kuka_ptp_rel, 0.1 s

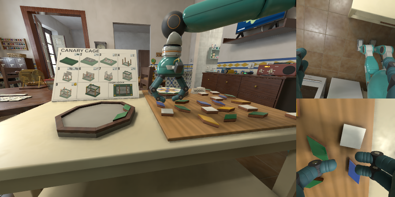R joints 112 74 -85 109 96 -78 -21, 502 -214 43, 1 1 -100, 18 98 1, 27, tips 0 -22 130, 12 22 131, -12 22 131. L joints 145 119 -77 131 -53 112 -40, 289 356 268, 0 -1 -100, 0 -100 1, 126, tips 0 75 145, 12 -74 147, -12 -74 147. Torso joints 367. Base. Head -19 16. Camera 181 -30 157, 91 -31 -27, -32 -95 0

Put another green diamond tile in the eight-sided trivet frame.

R: PTP_REL {A1 -0.88, A2 2.17, A3 0.18, A4 0.94, A5 -0.14, A6 0.43, A7 -3.04}
L: PTP_REL {A1 0.02, A2 -0.04, A3 0.03, A4 0.03, A5 0.04, A6 0.01, A7 0.08}
